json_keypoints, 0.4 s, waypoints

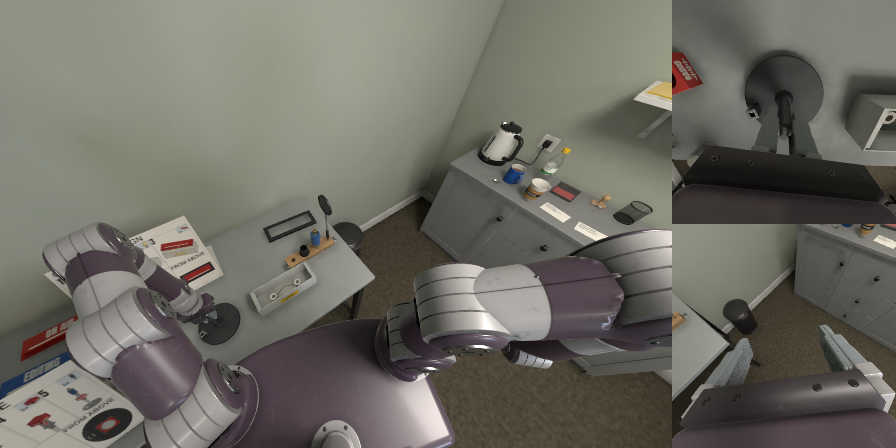R 144 -461 312, 67 -38 -64, -41 -91 10, 94. L 354 351 95, 1 0 -100, 20 -98 0, 19. Base. Camera 14 -20 923, 59 -16 -79, -27 -96 0
{"right": {"points": [64.1, -416.2, 389.5, 167.4, -409.8, 306.2, 120.4, -513.0, 318.0]}, "left": {"points": [353.3, 350.2, 215.0, 358.2, 331.4, 94.9, 350.2, 370.0, 95.0]}, "base": [0.0, 0.0, 0.000]}

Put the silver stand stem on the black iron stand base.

{"right": {"points": [63.6, -416.3, 389.3, 167.0, -409.9, 306.2, 120.0, -513.1, 317.9]}, "left": {"points": [352.7, 349.9, 214.3, 351.7, 340.3, 94.3, 355.5, 359.9, 94.3]}, "base": [0.2, -0.1, 0.000]}
